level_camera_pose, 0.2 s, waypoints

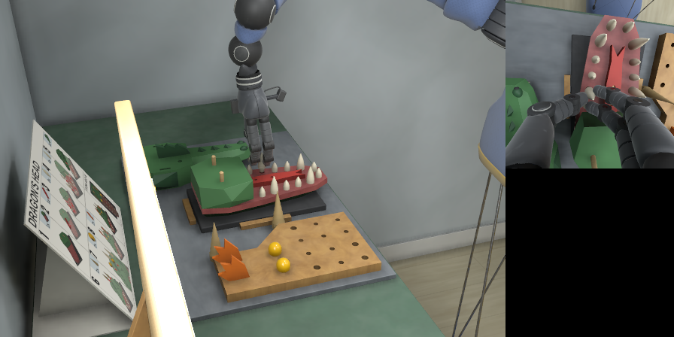R -9 704 1312, 9 99 -10, 27 -12 -96, 1, tips 0 -14 176, 15 15 179, -15 3 175. Base. Camera 809, -2 49 87, 100 3 0
R498676578509599490527488404001t500500500i500500500m500500500 B500500500

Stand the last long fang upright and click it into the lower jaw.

R498677578509599490527488404000t500508497i500489496
